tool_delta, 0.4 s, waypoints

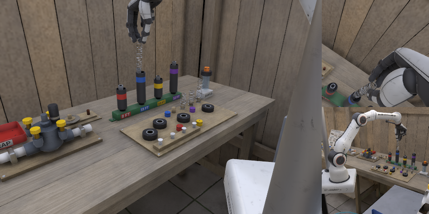R -81 123 938, -4 100 -1, -70 -2 72, 16, tips 21 48 176, 34 87 178, 9 83 177, -15 61 79, -31 59 73. Base. Camera 1218, 0 41 91, 100 -1 0

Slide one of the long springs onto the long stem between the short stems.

R500499502501496500486t501509498i499494498m500496498r500500500l501500501 B501500500
